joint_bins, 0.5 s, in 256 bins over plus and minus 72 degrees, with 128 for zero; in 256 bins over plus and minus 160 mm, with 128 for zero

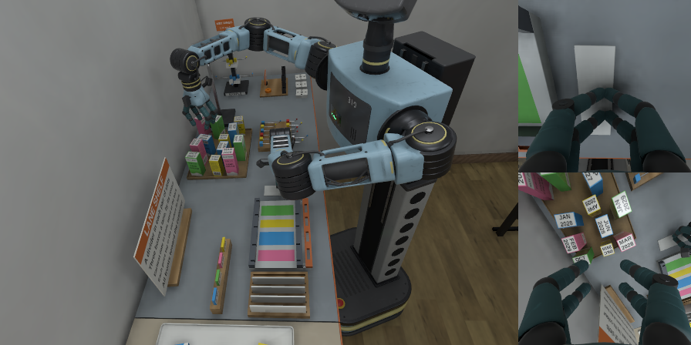R joints 108 65 -101 98 -82 94 80, 480 -334 1056, 0 0 -100, -68 73 0, 41, tips 19 -29 131, 19 29 131, -19 29 131, -19 -29 131. L joints 78 -17 -114 87 -101 70 -4, 261 -144 818, 0 1 -100, -37 -93 -1, 0, tips 18 6 130, 19 -6 130, -19 -5 130, -19 6 130. Torso joints 725. Base. Camera 493 599 1656, -14 -70 -70, -95 30 -12

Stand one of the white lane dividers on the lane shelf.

128 128 128 128 128 128 128 96 128 128 128 128 128 128 128 128 128 128 128 128 126 123 128 125 128 129 131 0 128 118 121 128 143 115 128 142 115 128 113 115 128 128 128 128
